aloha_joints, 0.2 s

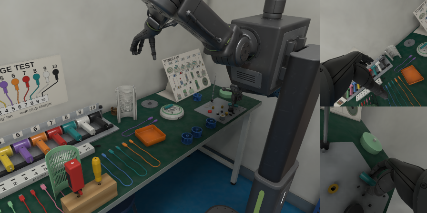R joints -10 23 7 84 -12 -62 73, 367 -474 823, 0 0 -100, 36 -93 0, 34, tips 13 16 104, 20 63 105, 6 63 105, -8 34 55, -18 33 50. L joints -6 123 15 138 83 -51 68, 415 254 1286, 0 0 -100, -100 0 0, 81, tips 13 10 103, 18 -89 104, 3 -90 105, -11 -90 102, -24 -88 86. Torso joints 913. Base. Camera -315 904 1582, 62 -62 -48, -70 -71 2
[-0.096, 2.155, 0.262, 2.412, 1.447, -0.887, 1.180, 1.00, 0.013, 0.010, 0.103, 0.018, -0.089, 0.104, 0.003, -0.090, 0.105, -0.011, -0.090, 0.102, -0.024, -0.088, 0.086, -0.182, 0.400, 0.121, 1.468, -0.209, -1.082, 1.282, 0.43, 0.013, 0.016, 0.104, 0.020, 0.063, 0.105, 0.006, 0.063, 0.105, -0.008, 0.034, 0.055, -0.018, 0.033, 0.050, 0.913, 0.000, 0.000, 0.000]

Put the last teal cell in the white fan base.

[-0.096, 2.155, 0.261, 2.412, 1.447, -0.887, 1.181, 1.00, 0.013, 0.010, 0.103, 0.018, -0.089, 0.104, 0.003, -0.090, 0.105, -0.011, -0.090, 0.102, -0.024, -0.088, 0.086, -0.177, 0.396, 0.118, 1.451, -0.217, -1.071, 1.287, 0.43, 0.013, 0.016, 0.104, 0.020, 0.063, 0.105, 0.006, 0.063, 0.105, -0.008, 0.034, 0.055, -0.017, 0.033, 0.049, 0.913, 0.000, 0.000, 0.000]
